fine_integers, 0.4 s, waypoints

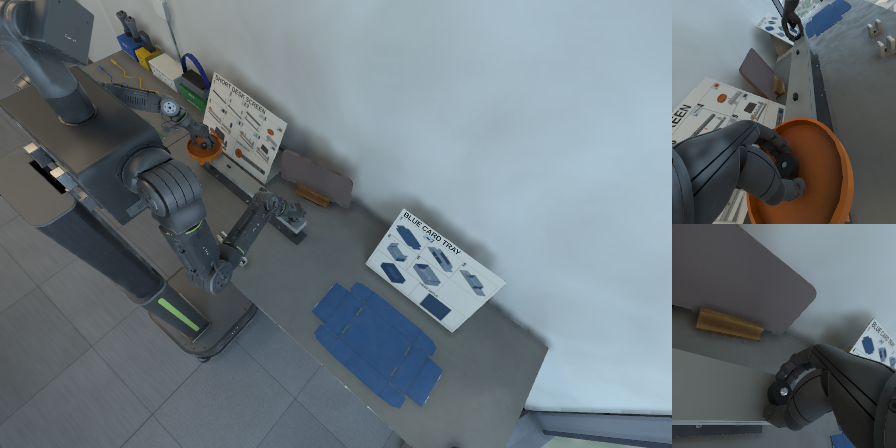R 404 -252 137, 0 -1 -100, 88 -48 0, 33, tips 15 16 104, 21 62 106, 5 63 106, -8 35 49, -18 34 44. L 409 249 140, -1 1 -100, -52 86 2, 32, tips 17 -18 104, 21 -62 105, 5 -63 106, -8 -36 47, -18 -35 43. Base. Camera -64 -666 1251, 44 21 -87, 62 -78 12
40436,-25200,13697,26995,15932,-41,3333,1485,1626,10435,2051,6166,10572,548,6273,10596,-821,3543,4869,-1845,3442,4424,40883,24907,14021,8412,-30159,-266,3156,1653,-1824,10416,2085,-6152,10513,493,-6327,10563,-809,-3575,4662,-1833,-3461,4274,0,0,0

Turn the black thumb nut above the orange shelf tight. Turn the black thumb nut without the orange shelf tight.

40441,-24978,13657,16497,26749,-8,3412,1379,1525,10433,2049,6196,10571,549,6274,10500,-821,3489,5258,-1795,3350,4813,41141,24372,14201,21291,-23021,25,3222,1407,-1667,10416,2067,-6105,10506,486,-6227,10558,-808,-3461,5022,-1836,-3412,4482,-4,4,3
